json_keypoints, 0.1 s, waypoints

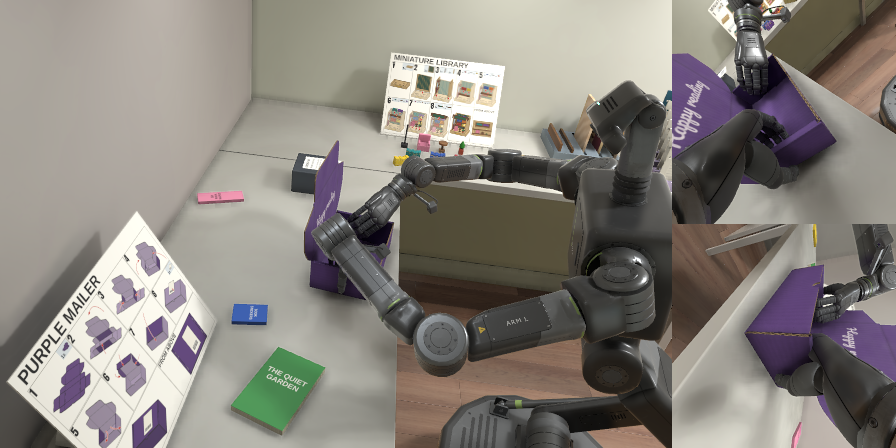R 614 -128 809, 67 1 -74, -2 100 0, 5, tips 16 44 124, 22 63 124, 4 65 124, -13 64 122, -27 66 109. L 585 96 814, 0 -1 -100, -5 100 0, 44, tips 15 -18 125, 21 -77 125, 4 -77 126, -12 -76 121, -28 -78 109. Base. Camera 367 1104 1658, 20 -81 -56, -95 -30 9
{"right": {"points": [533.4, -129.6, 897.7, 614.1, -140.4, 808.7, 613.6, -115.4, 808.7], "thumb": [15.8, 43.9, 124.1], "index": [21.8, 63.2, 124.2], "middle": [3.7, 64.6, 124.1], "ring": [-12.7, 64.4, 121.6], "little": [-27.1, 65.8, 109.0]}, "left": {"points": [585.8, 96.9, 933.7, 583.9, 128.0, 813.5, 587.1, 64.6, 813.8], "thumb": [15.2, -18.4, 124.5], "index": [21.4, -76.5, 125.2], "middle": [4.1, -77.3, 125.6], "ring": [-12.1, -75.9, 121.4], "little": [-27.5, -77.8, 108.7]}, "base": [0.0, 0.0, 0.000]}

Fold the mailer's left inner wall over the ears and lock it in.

{"right": {"points": [532.3, -130.8, 893.8, 613.6, -138.1, 805.3, 613.0, -118.2, 805.4], "thumb": [17.3, 59.9, 117.3], "index": [21.4, 55.2, 121.8], "middle": [4.0, 62.4, 123.2], "ring": [-12.2, 61.7, 120.9], "little": [-27.1, 65.6, 108.9]}, "left": {"points": [586.6, 97.9, 931.6, 585.2, 126.5, 811.3, 588.1, 67.3, 811.8], "thumb": [15.2, -23.4, 124.5], "index": [20.7, -76.5, 126.2], "middle": [4.1, -75.5, 125.7], "ring": [-12.1, -70.8, 121.4], "little": [-27.5, -71.8, 108.7]}, "base": [0.0, -0.1, 0.000]}
